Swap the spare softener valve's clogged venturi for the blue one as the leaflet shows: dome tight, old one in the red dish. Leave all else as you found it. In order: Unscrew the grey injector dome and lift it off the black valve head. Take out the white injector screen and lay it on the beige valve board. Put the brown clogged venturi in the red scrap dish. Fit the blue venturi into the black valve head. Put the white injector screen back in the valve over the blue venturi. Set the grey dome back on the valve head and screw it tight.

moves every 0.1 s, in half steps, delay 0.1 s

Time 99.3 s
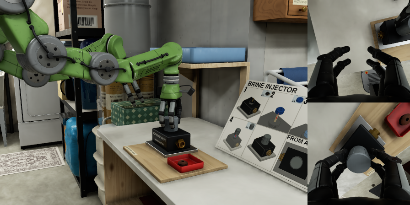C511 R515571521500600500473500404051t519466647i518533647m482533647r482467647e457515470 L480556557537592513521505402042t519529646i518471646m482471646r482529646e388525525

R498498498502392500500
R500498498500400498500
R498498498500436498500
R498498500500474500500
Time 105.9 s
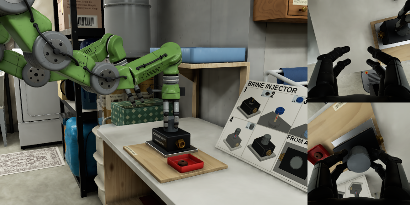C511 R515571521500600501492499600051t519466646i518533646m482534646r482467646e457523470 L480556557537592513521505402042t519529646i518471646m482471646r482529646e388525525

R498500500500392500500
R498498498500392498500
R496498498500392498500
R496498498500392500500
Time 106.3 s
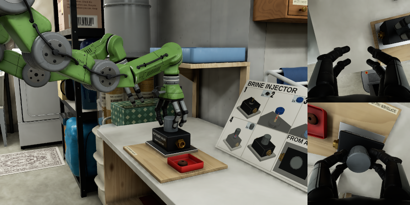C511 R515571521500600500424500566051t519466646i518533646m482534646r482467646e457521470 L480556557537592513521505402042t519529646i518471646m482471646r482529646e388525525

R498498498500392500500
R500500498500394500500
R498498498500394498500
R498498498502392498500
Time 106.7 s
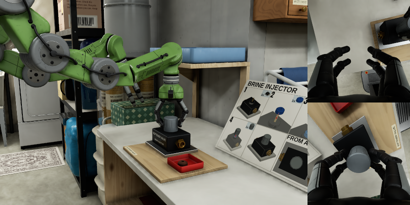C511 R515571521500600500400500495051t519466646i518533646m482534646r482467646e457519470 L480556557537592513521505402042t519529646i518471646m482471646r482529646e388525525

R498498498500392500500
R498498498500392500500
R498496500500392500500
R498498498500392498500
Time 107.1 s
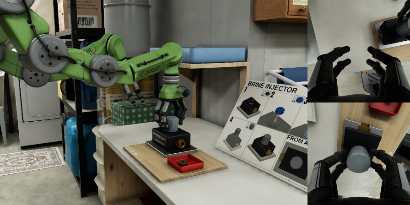C511 R515571521500600500432500427051t519466646i518533646m482534646r482467646e457517470 L480556557537592513521505402042t519529646i518471646m482471646r482529646e388525525

R498498498502392498500
R498500498500394500500
R500498498500394500500
R498498498500392500500
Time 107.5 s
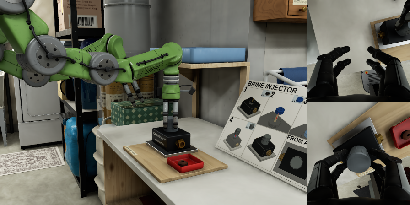C511 R515571521500600500502500400051t519466646i518533646m482534646r482467646e457515469 L480556557537592513521505402042t519529646i518471646m482471646r482529646e388525525

R498498498502414498500
R498498498500456500500
R498498498500488500500
hold
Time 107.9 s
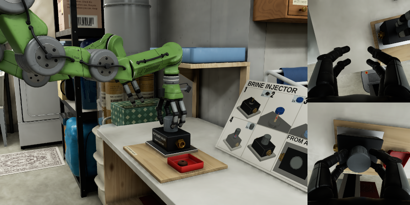C511 R515571521500600500556500417051t519466646i518533646m482534646r482467646e457513469 L480556557537592513521505402042t519529646i518471646m482471646r482529646e388525525

hold
Rt500505500i500495500m500495500r500505500
Rt500510500i500489500m500489500r500511500
Rt500508500i500493500m500492500r500507500
Rt500506499i500489498m500490498r500510498
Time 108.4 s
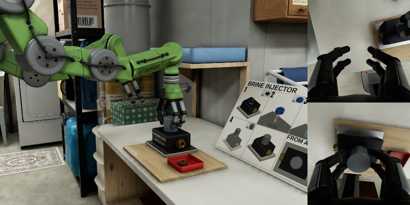C511 R515571521500600500556500417043t519471646i518529647m482530646r482471646e457513469 L480556557537592513521505402042t519529646i518471646m482471646r482529646e388525525

Rt500515495i500476491m500478492r500523492
Rt500524490i500463483m500465484r500536484
R498498498500522500500t500525490i500463483m500465484r500537483
R498498498500562500500m500466485
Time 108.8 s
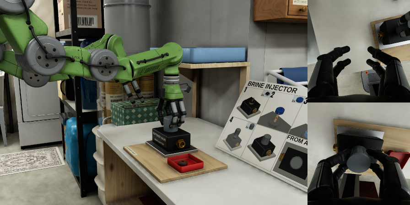C511 R515571521500600500555500417035t519475645i518525646m482525645r482474646e457513469 L480556557537592513521505402042t519529646i518471646m482471646r482529646e388525525

R498498498500594500500
R498498498500606500500
R498498498500608500500
R498498498500608500500
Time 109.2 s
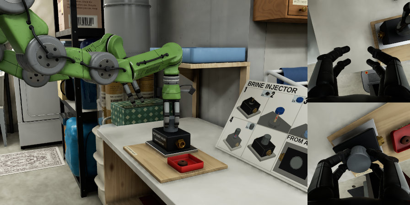C511 R515571521500600501493501400034t519475645i518525646m482525645r482474646e457515469 L480556557537592513521505402042t519529646i518471646m482471646r482529646e388525525

R498498498500608500500
R498498498500606500500
R498498498500606500500
R498498498500606502500
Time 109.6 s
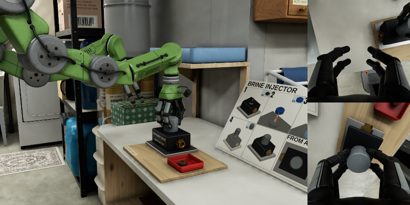C511 R515571521500600501426501432034t519475645i518525646m482525645r482474646e457518469 L480556557537592513521505402042t519529646i518471646m482471646r482529646e388525525

R498498498500608502500
R498498498500608500500
R498498498500606500500
R498498498502606500500
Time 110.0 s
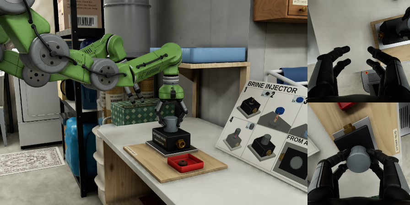C511 R515572521501600500400501502034t519475645i518525646m482525645r482475646e457520470 L480556557537592513521505402042t519529646i518471646m482471646r482529646e388525525

R498498498502608502500
R498498498500608502500
R498498498500606502500
R498496498500606500500
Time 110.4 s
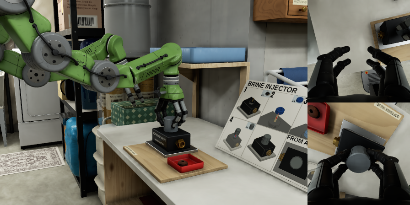C511 R515572521500600500429500571034t519475645i518525646m482525645r482475646e457521470 L480556557537592513521505402042t519529646i518471646m482471646r482529646e388525525

R498496498500608500500
R498498498500608500500
R498498498502606500500
R498496498502606500500
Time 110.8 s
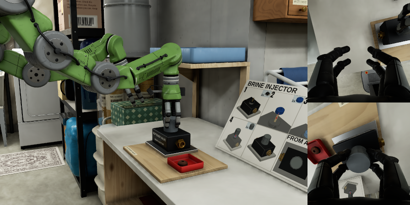C511 R515572521501600500498500600034t519475645i518525646m482525645r482475646e457523470 L480556557537592513521505402042t519529646i518471646m482471646r482529646e388525525

R498496498502598500500
R498498498500580500500
R498496498500564500500
R498496498502560500500
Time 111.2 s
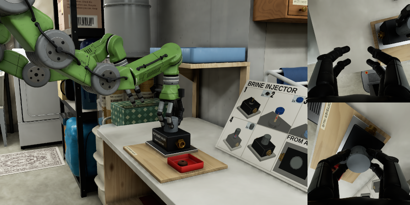C511 R515572521500600500557500582034t519475645i518525646m482525645r482475646e458523470 L480556557537592513521505402042t519529646i518471646m482471646r482529646e388525525

R498498498502548500500
R498498498500528500500i501466484m501466485r501535484
hold
hold
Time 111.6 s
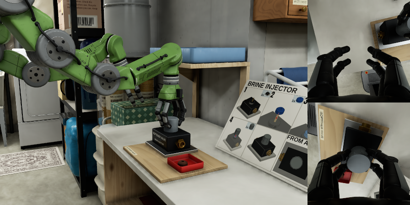C511 R515572521500600500573500568033t519475645i518524646m482526646r482475646e458523470 L480556557537592513521505402042t519529646i518471646m482471646r482529646e388525525

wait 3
R498498496
hold
Ri501466484m501465484r501535483
Ri501466485m501465485r501535484
Ri501466485m501465485r501535484
Rt499512496i501482494m501481494r501519494
Rt500499500i500499500m500499500r500501500
Ri500501500m500501500r500499500
Rt500499500i500501500m500501500r500499500
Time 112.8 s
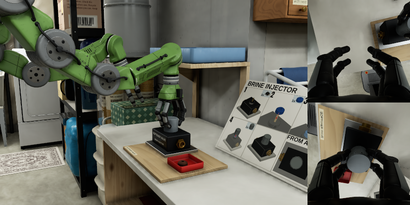C511 R515572521500600500573500568035t519474645i518525646m482527646r482474646e458524470 L480556558537592513521505402042t519529646i518471646m482471646r482529646e388525525

Rt500499500i500501500m500501500r500498500
Rt500498500i500501500m500501500r500498500
R500500496t500492500i500509500m500507500r500492500
Rt500493501i500511500m500508500r500491500
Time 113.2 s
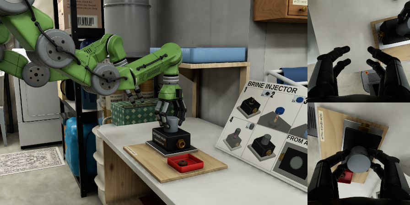C511 R514572521500600500576500565040t519472646i518527646m482530646r482471646e458524470 L480556558537592513521505402042t519529646i518471646m482471646r482529646e388525525

Ri500511500m500506501r500493501
Ri500504500r500497500
R498490500t499499500i500499500
R498478500i500498500m500499500r500501500
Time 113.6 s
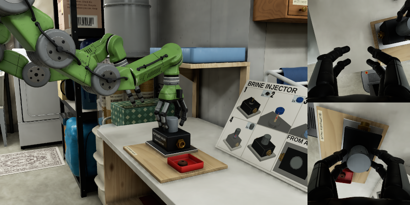C511 R515572521500600500577500564057t519465647i518538646m482537647r482463647e458524470 L480556557537592513521505402042t519529646i518471646m482471646r482529646e388525525

R498460500
R498444498
R492442475504504494500
R479456436509510487500
